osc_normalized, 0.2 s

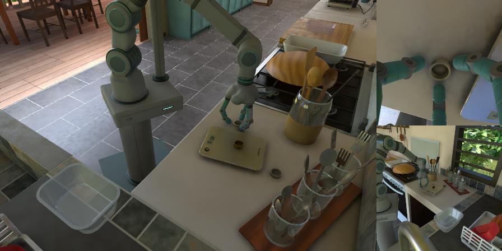R 421 327 21, 0 0 -100, 42 -91 0, 48, tips 0 -34 179, 30 17 179, -29 17 179. Camera 1009 -216 640, -68 36 -64, 46 89 1

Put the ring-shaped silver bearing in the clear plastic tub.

[-0.003, 0.003, -0.006, 0.000, 0.000, 0.000, 0.48, 0.000, 0.000, 0.000, 0.000, 0.000, 0.000, 0.000, 0.000, 0.000]
